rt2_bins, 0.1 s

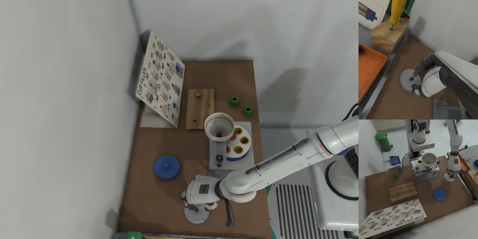R 644 145 60, -1 0 -100, 99 -16 -1, 35, tips 22 41 177, 33 91 178, 9 104 178, -14 57 94, -31 55 84. Base. Camera 596 445 1173, 13 -53 -84, -99 -8 -10

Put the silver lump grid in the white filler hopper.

0 128 128 128 128 128 128 200 128 128 128 128 128 128 128 125 128 128 128 128 128 128 128 128 128 128
